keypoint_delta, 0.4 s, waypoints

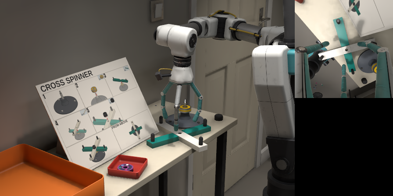R 102 603 1485, -4 100 2, 21 -2 98, 106, tips 0 -62 199, 51 29 200, -50 29 199. Base. Camera 1476, 0 33 94, 100 1 0

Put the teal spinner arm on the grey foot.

R497528498509499501504502493t500504500i499499500m500500500 B500500500
